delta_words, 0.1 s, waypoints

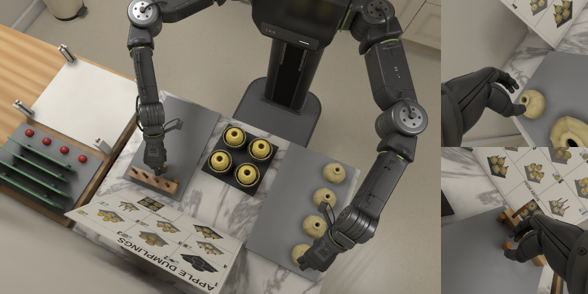R -239 976 331, 0 100 0, -10 0 -100, 24, tips 12 21 105, 20 58 105, 5 57 105, -9 34 55, -18 33 50. L 200 933 44, 0 100 0, 71 0 70, 33, tips 12 -16 105, 20 -62 105, 5 -62 105, -8 -34 56, -18 -33 51. Base. Camera 1017, -5 93 37, 100 5 0

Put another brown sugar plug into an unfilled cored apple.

R down 6 tipaway 0 close 1t500500500i500499500m500500500r500500500l501500499 L right 0 tipaway 0 close 1t500500500i500500500m500500500r500500500l500499499 B501501500
